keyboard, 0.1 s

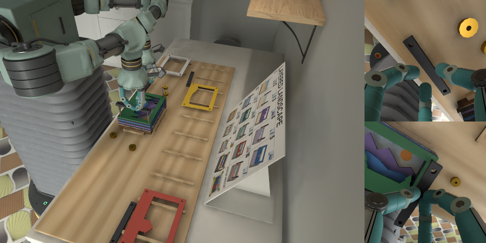R -137 550 697, -1 100 0, -28 -1 -96, 3, tips 0 -16 146, 5 3 146, -5 3 146. L -138 629 987, 0 100 0, 94 0 -34, 23, tips 0 24 145, 15 -9 144, -15 -9 144. Base. Camera 1499, 2 66 75, 100 -3 0

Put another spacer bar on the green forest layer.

R> z21 index -1 -1 -1 middle 1 0 -1 L> f1 w1 z11 thumb 0 -2 0
